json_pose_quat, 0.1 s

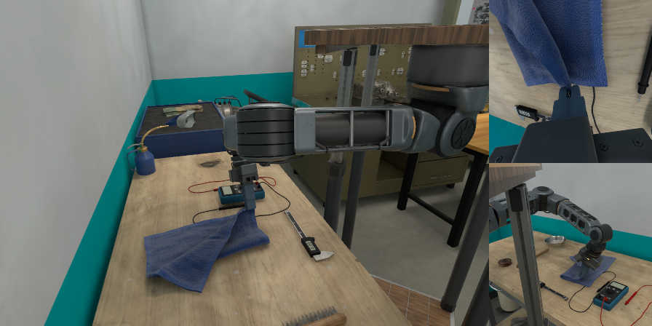R 418 -416 59, 26 32 -91, -57 -71 -41, 4. Camera 1051 -25 530, -77 -49 -41, -53 85 -3
{"arm": {"position": [0.418, -0.416, 0.059], "rotation": [0.199, -0.923, 0.323, -0.069], "gripper": 0.004}}

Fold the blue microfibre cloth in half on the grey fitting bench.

{"arm": {"position": [0.406, -0.428, 0.041], "rotation": [0.198, -0.923, 0.324, -0.069], "gripper": 0.000}}
